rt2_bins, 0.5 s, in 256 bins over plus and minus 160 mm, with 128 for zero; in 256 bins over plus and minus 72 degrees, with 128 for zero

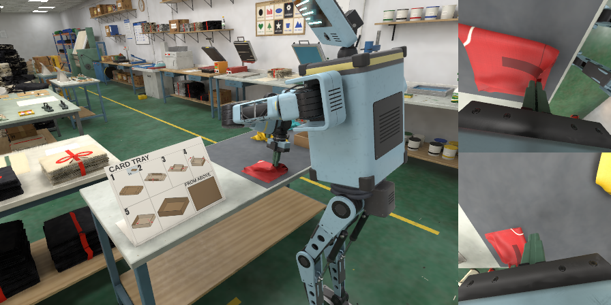R 483 -70 928, -8 17 -98, -1 -99 -17, 0. L 307 73 862, -1 23 -97, -100 1 2, 2. Base. Camera -513 1046 1474, 71 -58 -40, -65 -76 -5

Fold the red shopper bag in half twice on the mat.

0 128 128 128 128 128 128 255 127 112 141 157 127 128 244 128 128 128
